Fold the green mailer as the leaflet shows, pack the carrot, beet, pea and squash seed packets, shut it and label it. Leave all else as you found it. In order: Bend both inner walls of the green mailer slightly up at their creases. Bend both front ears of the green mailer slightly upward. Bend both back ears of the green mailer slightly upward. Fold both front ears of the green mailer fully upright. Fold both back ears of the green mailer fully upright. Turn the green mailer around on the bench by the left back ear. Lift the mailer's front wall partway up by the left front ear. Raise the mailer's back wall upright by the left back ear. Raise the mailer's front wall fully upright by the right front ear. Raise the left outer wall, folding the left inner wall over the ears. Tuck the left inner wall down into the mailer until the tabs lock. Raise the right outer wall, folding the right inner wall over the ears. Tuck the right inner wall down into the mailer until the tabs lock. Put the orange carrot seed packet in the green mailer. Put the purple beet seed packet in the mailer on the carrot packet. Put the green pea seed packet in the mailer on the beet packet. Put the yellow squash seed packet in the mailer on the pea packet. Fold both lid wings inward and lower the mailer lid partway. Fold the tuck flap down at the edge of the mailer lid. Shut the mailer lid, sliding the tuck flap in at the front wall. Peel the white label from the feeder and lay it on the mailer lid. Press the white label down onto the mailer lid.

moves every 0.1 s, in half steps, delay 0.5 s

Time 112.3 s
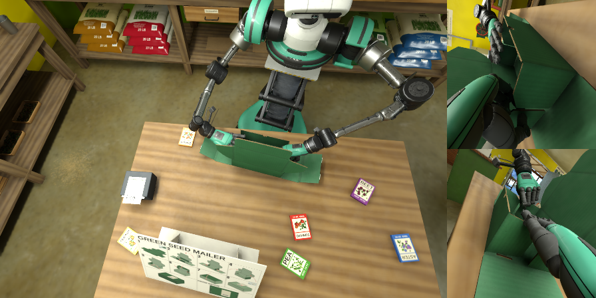C566 R507749367546588488576454455028t556604574i526641601m504653602r483645597l461626581e484725460 L561741341475584452595511470000t517464607i519450607m506455562r490457556l478458551e669675382

R503524502t498499503l499493508
Rt498499503l499493508
Rt498499503l499493508 Lt502492497i502508493
R503528502l499493508 Lt501496499i501504497
R503532502l499494507 Lt500501500i500499500m500499500
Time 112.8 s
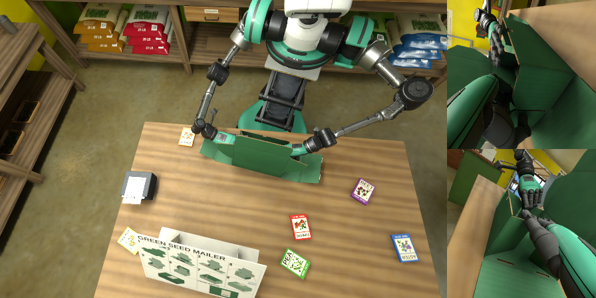C566 R511749366548587489577452457028t557604574i526641600m504653602r483645597l461625582e486725458 L561742341475584452595511470000t518464608i520450607m506455562r490457556l478458551e669675382

R502534504 Lm500499500
Rl499494507 L498498496t500502499i500498500m500500499
L500484500t500502499i500498500m500501500
Rt499499503 L502460504t500504499i499496500e511478506
Rl499492509 L502444507t500508500i498488500m500501505r500502504l500501501
